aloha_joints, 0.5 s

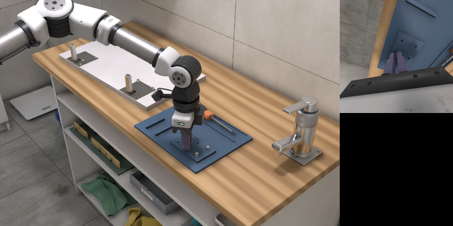R joints -30 104 111 83 73 71 -11, 821 -87 35, 1 0 -100, 59 81 0, 8. Torso joints 608. Camera 481 -944 778, 27 78 -57, 94 -35 -4
[-0.517, 1.816, 1.943, 1.444, 1.269, 1.238, -0.198, 0.07, 0.608]

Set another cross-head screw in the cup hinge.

[-0.524, 1.902, 1.917, 1.438, 1.177, 1.290, -0.518, 0.00, 0.608]
